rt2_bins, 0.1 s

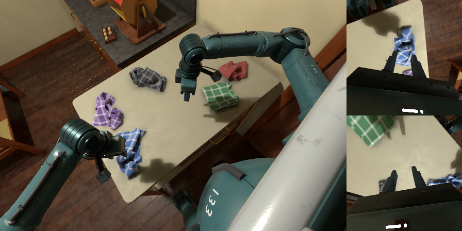R 438 -112 981, 5 7 -100, -77 64 1, 40. L 383 217 976, 2 0 -100, 44 90 1, 37. Base. Camera 153 85 1505, 41 -17 -90, -56 -83 -9

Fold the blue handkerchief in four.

0 128 128 128 128 128 128 163 126 125 124 128 128 115 169 128 128 128
